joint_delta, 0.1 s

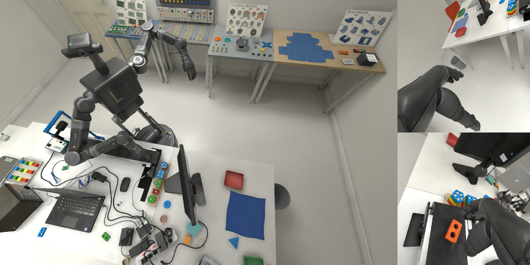R joints 31 54 -50 132 25 -81 61, 384 -204 122, 0 0 -100, 100 2 0, 65, tips 15 7 124, 23 86 125, 6 87 125, -10 40 66, -21 39 60. L joints 76 125 -74 122 118 -55 -33, 246 473 300, 1 0 -100, -91 42 -1, 96, tips 15 12 123, 21 -106 124, 4 -106 125, -13 -107 122, -28 -104 102. Torso joints 311. Base. Camera 945 -242 1163, -31 35 -88, 79 61 -3

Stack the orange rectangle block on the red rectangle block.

R477495489482470527503501t500500500i500500500m500500500r500500500l500500500 B500500500
